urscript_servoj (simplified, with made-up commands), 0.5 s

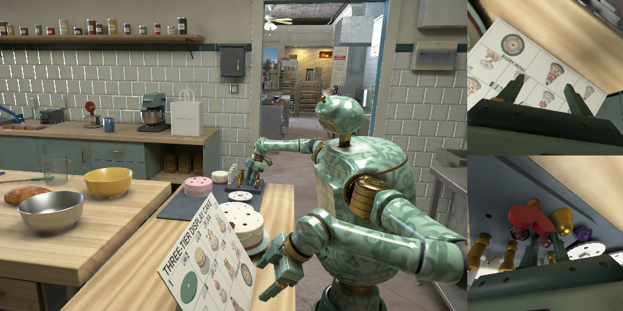R joints 128 104 -118 96 123 -85 -20, 400 -563 48, 32 22 -92, -58 82 -1, 27. L joints 108 108 -91 132 115 -70 49, 401 401 134, 51 -28 -81, -3 94 -34, 80. Torso joints 258. Base. Camera 473 1105 637, 1 -97 -26, -100 -1 1
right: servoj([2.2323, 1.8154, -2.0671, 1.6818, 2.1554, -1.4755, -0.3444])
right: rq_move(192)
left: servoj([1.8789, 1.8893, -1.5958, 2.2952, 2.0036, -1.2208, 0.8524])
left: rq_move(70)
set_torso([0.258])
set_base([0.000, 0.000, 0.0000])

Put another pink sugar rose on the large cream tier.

right: servoj([2.2161, 1.8159, -1.9689, 1.7270, 2.1885, -1.5699, -0.2498])
right: rq_move(253)
left: servoj([1.8789, 1.8893, -1.5962, 2.2946, 2.0038, -1.2204, 0.8515])
